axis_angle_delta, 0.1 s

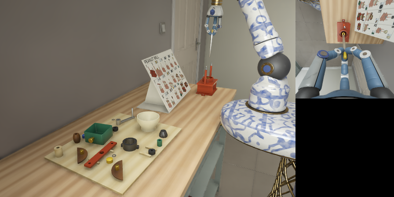R 397 -373 378, 7 -3 -100, 89 -45 8, 2, tips 0 -10 146, 8 5 146, -8 4 146. Base. Camera 78 971 475, 46 -81 -35, -87 -49 -2

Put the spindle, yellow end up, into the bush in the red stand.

position: 0.9 -2.4 -5.0; rotation: -0.15 -0.18 -0.97 2.1; gripper: 0.2; thumb: 0.0 1.4 -0.7; index: -1.6 -1.2 -1.2; middle: 1.9 -1.1 -1.3
base: 0.0 0.0 0.0
